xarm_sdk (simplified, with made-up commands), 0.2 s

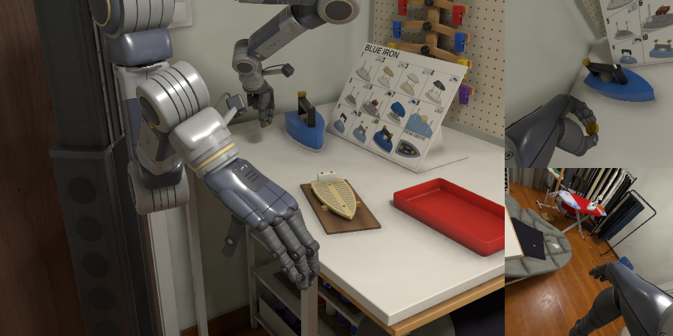R 302 -420 1040, 0 0 -100, 94 -34 0, 96, tips 15 -12 123, 21 106 124, 4 106 125, -13 107 122, -28 104 102. L 171 470 912, -1 0 -100, -11 -99 0, 17, tips 15 -29 124, 24 -62 126, 5 -62 125, -10 -43 56, -22 -42 51. Base. Camera 394 -1030 1441, -16 90 -41, 99 16 -4
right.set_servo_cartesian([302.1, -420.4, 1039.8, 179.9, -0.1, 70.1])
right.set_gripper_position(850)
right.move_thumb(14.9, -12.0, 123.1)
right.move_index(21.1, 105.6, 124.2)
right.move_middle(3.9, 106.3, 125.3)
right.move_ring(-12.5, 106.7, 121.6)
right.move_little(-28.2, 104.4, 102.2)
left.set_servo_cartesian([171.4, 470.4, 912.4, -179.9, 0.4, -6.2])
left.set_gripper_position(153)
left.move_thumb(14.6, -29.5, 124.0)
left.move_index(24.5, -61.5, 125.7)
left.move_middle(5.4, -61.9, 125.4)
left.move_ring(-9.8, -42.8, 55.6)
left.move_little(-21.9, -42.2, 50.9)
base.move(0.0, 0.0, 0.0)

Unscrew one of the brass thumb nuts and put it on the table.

right.set_servo_cartesian([301.7, -420.4, 1039.8, 179.8, -0.1, 70.1])
left.set_servo_cartesian([169.7, 469.2, 883.1, -179.6, 0.0, -15.2])
left.set_gripper_position(22)
left.move_thumb(16.6, -48.6, 118.0)
left.move_index(21.8, -50.4, 122.1)
left.move_middle(5.5, -52.3, 121.1)
left.move_ring(-9.9, -43.0, 55.4)
left.move_little(-21.6, -42.2, 51.0)
